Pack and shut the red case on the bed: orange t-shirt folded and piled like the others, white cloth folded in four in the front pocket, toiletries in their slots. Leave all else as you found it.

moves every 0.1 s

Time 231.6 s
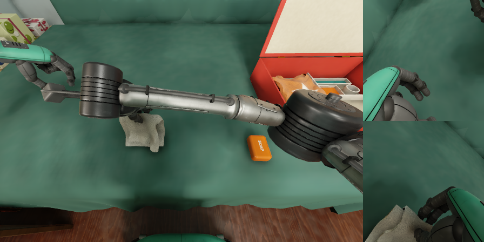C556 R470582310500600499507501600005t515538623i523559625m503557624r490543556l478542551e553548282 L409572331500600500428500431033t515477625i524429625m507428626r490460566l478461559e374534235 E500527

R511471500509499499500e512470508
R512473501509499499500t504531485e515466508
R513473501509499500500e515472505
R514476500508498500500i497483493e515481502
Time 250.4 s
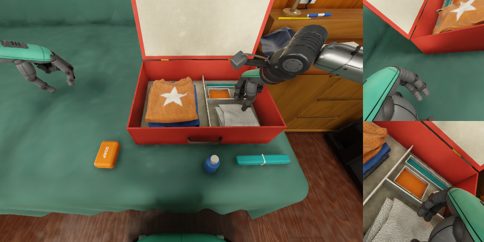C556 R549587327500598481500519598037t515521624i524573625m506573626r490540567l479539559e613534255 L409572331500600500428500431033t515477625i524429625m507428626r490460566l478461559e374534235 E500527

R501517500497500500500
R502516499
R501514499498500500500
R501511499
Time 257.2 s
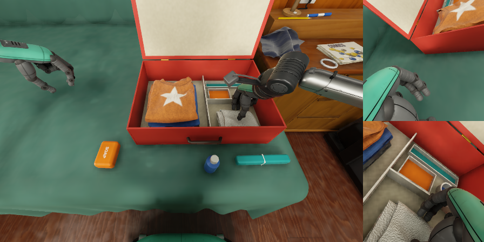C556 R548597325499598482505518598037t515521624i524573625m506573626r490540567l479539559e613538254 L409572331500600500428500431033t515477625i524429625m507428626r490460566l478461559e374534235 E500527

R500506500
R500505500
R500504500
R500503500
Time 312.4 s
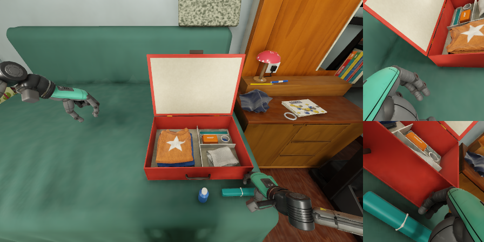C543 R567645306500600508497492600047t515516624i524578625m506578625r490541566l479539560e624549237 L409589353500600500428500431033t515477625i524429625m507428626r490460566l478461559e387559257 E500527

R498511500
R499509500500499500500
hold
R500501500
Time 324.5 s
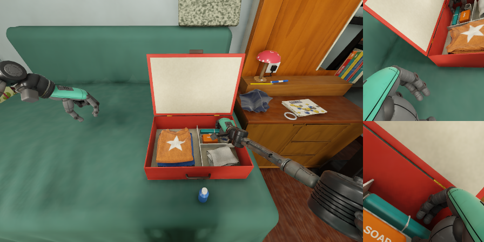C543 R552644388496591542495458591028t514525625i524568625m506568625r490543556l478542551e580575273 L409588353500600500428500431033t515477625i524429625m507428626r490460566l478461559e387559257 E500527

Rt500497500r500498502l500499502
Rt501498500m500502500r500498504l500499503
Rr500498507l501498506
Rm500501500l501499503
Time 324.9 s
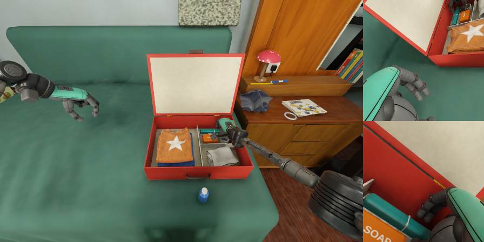C543 R552644388496591542495458591033t515523625i524570625m506571625r490541562l478540555e580575273 L409588353500600500428500431033t515477625i524429625m507428626r490460566l478461559e387559257 E500527

Ri500501500r500500502
R500498500r500500502l500500502
R500490499500501499500r500500502
R500482497
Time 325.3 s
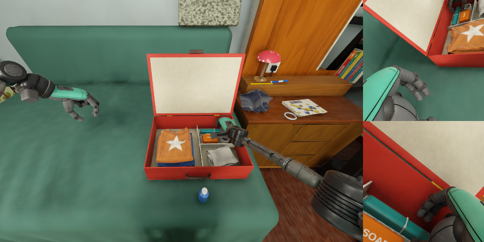C543 R552642388497591542496458591034t515523625i524571625m506571625r490541564l478540557e581575273 L409588353500600500428500431033t515477625i524429625m507428626r490460566l478461559e387559257 E500527

R500478495499500499500r500500502l500500502
R499477494
R498476492498499499500
R498475489496499499500l501499501
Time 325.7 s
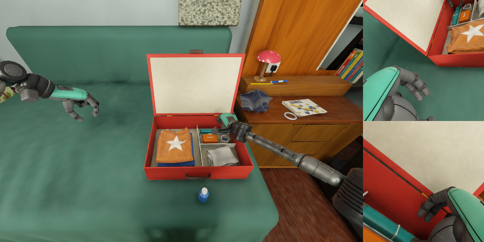C543 R551632385498592540494460592034t515522625i524571625m506571625r490541566l478540559e589570272 L409588353500600500428500431033t515477625i524429625m507428626r490460566l478461559e387559257 E500527

R497473486495497499500
R495474482494496499500
R495478480493495499500e521477497
R494481478493494500500t500497500i500502500m500503500e519478497
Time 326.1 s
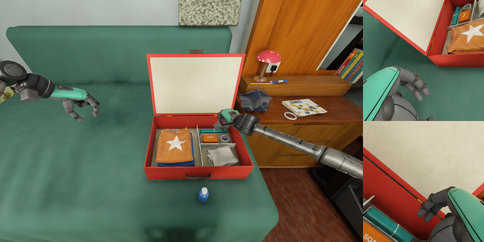C543 R550622377497595531488468594034t515522625i524571625m506571625r490541566l479539560e598561270 L409588353500600500428500431033t515477625i524429625m507428626r490460566l478461559e387559257 E500527

R493485477494493500500t500492500i500508500m500508500e517482494
R491487475494493499500t500488500i500511500m500511500e514485493
R490489473494492499500i500509500m500509500e513486493
R488490471495491499500
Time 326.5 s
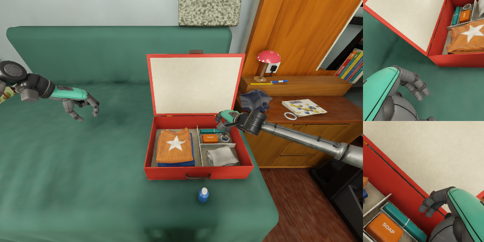C543 R546618367495597524479475595055t515512625i524582625m506582625r490541566l479539560e605555268 L409588353500600500428500431033t515477625i524429625m507428626r490460566l478461559e387559257 E500527

R486491470495490499500
R485491468494489498500
R485491467494489498500
R484492466495489498500
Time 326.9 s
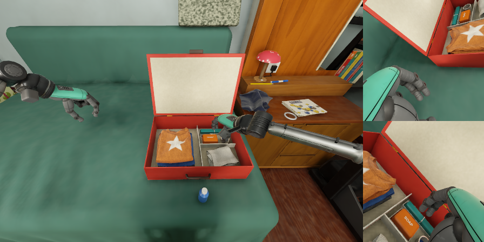C543 R539614352495599515463484591058t515510625i524583625m506583625r490541566l479539560e609551264 L409588353500600500428500431033t515477625i524429625m507428626r490460566l478461559e387559257 E500527

R484494465496489499500
R484496465496489499500
R485497466496489498500e506491495
R486497467496489498500
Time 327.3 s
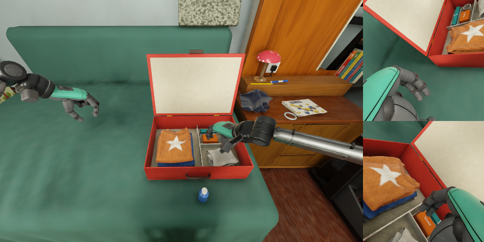C543 R533612337496599509448490585058t515510625i524583625m506583625r490541566l479539560e613548261 L409588353500600500428500431033t515477625i524429625m507428626r490460566l478461559e387559257 E500527

R487499466496489498500
R487501465496489498500
R488502464497489498500
R488503464497489498500
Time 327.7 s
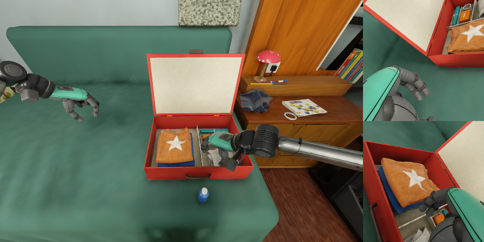C543 R528613324497600505437494577058t515510625i524583625m506583625r490541566l479539560e615547258 L409589353500600500428500431033t515477625i524429625m507428626r490460566l478461559e387559257 E500527

R488504465497490498500
R489505467497491498500
R491507470498492498500
R492508474499493499500
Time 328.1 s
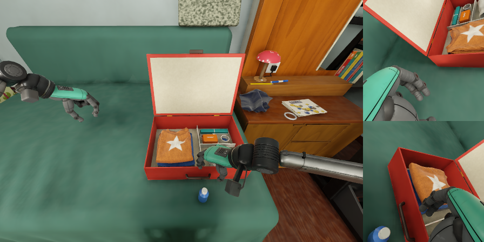C543 R524615309500600501426499567058t515510625i524583625m506583625r490541566l479539560e616547256 L409589353500600500428500431033t515477625i524429625m507428626r490460566l478461559e387559257 E500527

R494508480499495500500
R495509485499496500500e500501500
R496514489e499503501
R497519491500498500500e498506501
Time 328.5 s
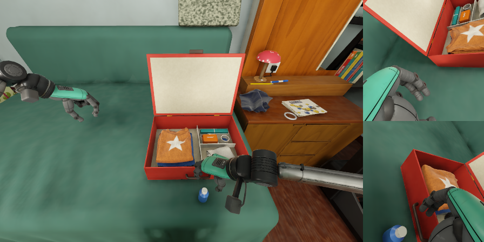C543 R522619303500600501423500564058t515510625i524583625m506583625r490541566l479539560e616549255 L409588353500600500428500431033t515477625i524429625m507428626r490460566l478461559e387559257 E500527

R498523493
R499522495
R500514497
hold
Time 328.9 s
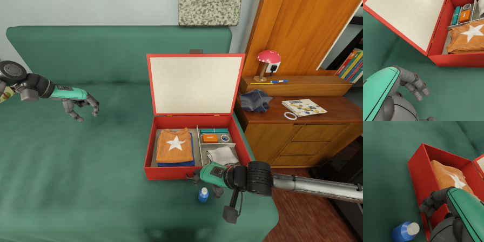C543 R521628301500600500422500563058t515510625i524583625m506583625r490541566l479539560e615552255 L409588353500600500428500431033t515477625i524429625m507428626r490460566l478461559e387559257 E500527

hold
hold
R500504501t500502500i500499500
R499508502500499500500t500507499i500497500m500497500r500500499l500500499
R499511502t500503500m500498500r500499500l500501500
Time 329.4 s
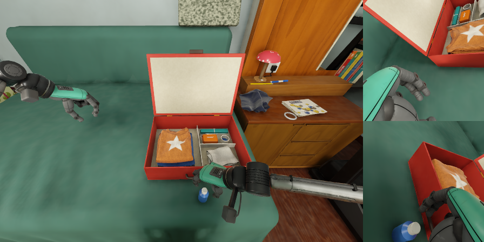C543 R521629301500600500422500563055t515513624i524582625m506583625r490541566l479539560e615553256 L409588353500600500428500431033t515477625i524429625m507428626r490460566l478461559e387559257 E500527

R500513502t500503500m500498500l500501500
R500514501t500499500m500499500l500500501
R500514500t500499500
R500514500
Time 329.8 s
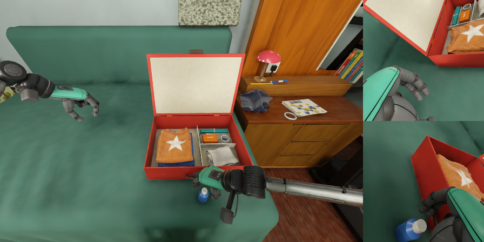C543 R521636302500600500422500562052t515514624i524580625m506581625r490540566l479539560e613555256 L409588353500600500428500431033t515477625i524429625m507428626r490460566l478461559e387559257 E500527

R500514499
R500512500
R500510500
R500506500
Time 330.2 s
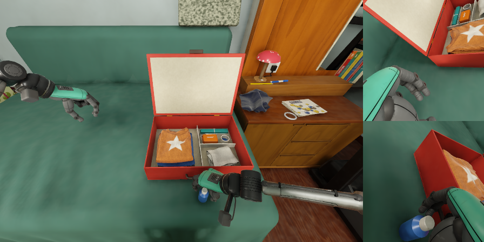C543 R521641302500600500422500562052t515514624i524580625m506581625r490540566l479539560e612558257 L409588353500600500428500431033t515477625i524429625m507428626r490460566l478461559e387559257 E500527

hold
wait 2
Rt500505500i500494500m500495500
Rt500511500i500489500m500489500
Rt500512500i500488500m500488500
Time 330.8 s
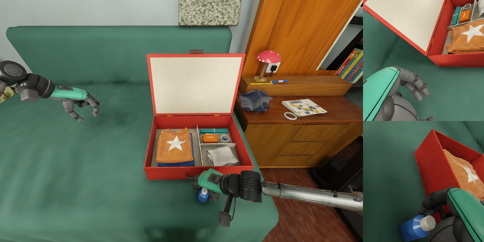C543 R521641302500600500422500562046t515516624i524577625m506578625r490540566l479539560e612558257 L409588353500600500428500431033t515477625i524429625m507428626r490460566l478461559e387559257 E500527

Rt500503500i500499500m500499500l500500499
Rt501505498i500498499m500499499r500501498l500500498
Rt501510497i499496498m500497498r500500497l501500497
Rt501514497i499492499m500493498r500500497
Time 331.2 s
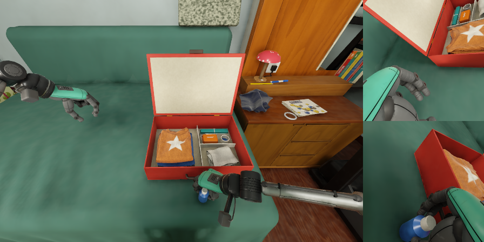C543 R521641302500600500422500562031t515525623i524571625m506571624r490540564l479539558e612558257 L409588353500600500428500431033t515477625i524429625m507428626r490460566l478461559e387559257 E500527

Rt501512498r500500497l501501497
Ri499492499r500500497
Rt501507499i500495499m500497500r500500497l500500498
Rr500500497l500500498
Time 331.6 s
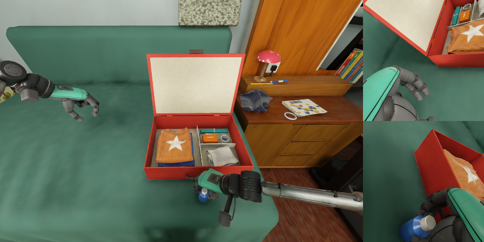C543 R521641302500600500422500562029t515526624i524570625m506570624r490540561l479540555e612558257 L409588353500600500428500431033t515477625i524429625m507428626r490460566l478461559e387559257 E500527

Rl500500498
Rr500501497l500501498
hold
hold
